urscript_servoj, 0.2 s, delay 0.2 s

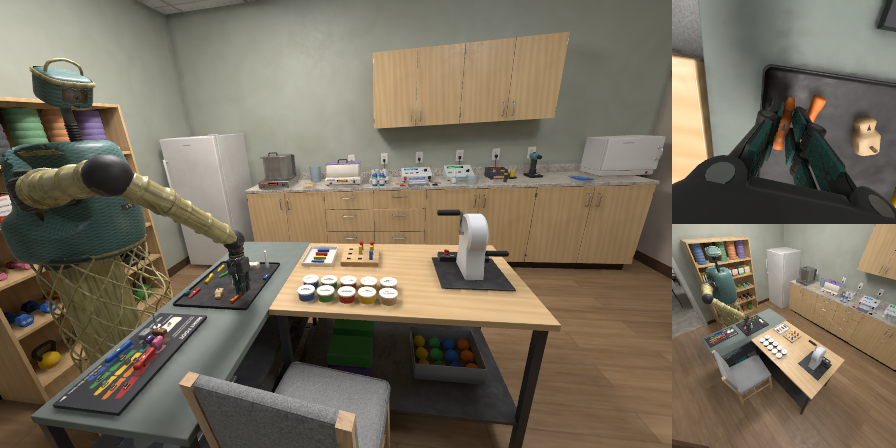R joints 101 20 43 99 96 46 -8, 708 -56 58, 0 0 -100, -99 17 0, 15. Torso joints 758. Base. Camera 1313 -1060 712, -16 93 -33, 99 15 -6
servoj([1.7708, 0.3505, 0.7505, 1.7260, 1.6772, 0.8070, -0.1457])
rq_move(221)
set_torso([0.758])
set_base([0.000, 0.000, 0.0000])

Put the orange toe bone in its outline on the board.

servoj([1.8492, 0.4732, 0.7024, 1.8539, 1.6344, 0.8003, -0.1825])
rq_move(240)
set_base([0.000, 0.000, -0.0002])
